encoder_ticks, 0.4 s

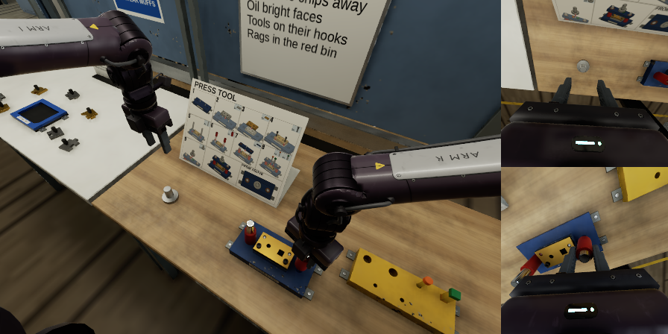R joints 104 23 -119 118 -63 1 42, 366 -71 106, 0 0 -100, -64 -77 0, 31. L joints 123 42 -137 81 -71 27 104, 554 349 222, 0 0 -100, -34 -94 0, 49. Torso joints 799. Base. Camera 134 16 667, 65 12 -75, 18 -98 0
3234,2313,689,3394,1331,2057,2521,31,3451,2530,491,2971,1242,2355,3227,49,799,0,0,2048

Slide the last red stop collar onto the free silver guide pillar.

3198,2299,662,3369,1358,2017,2501,0,3450,2529,491,2970,1243,2355,3227,49,799,0,0,2048
